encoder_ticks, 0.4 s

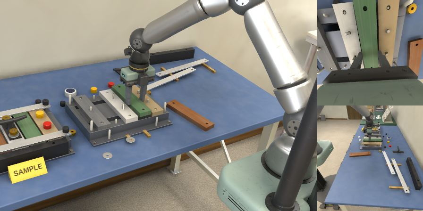R joints -14 37 17 95 -14 49 37, 535 244 855, 1 0 -100, 0 -100 0, 46. Torso joints 452. Base. Camera -492 926 1592, 68 -52 -52, -55 -83 11
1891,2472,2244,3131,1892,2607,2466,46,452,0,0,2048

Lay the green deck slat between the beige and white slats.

1889,2478,2241,3134,1889,2597,2468,33,452,0,0,2048
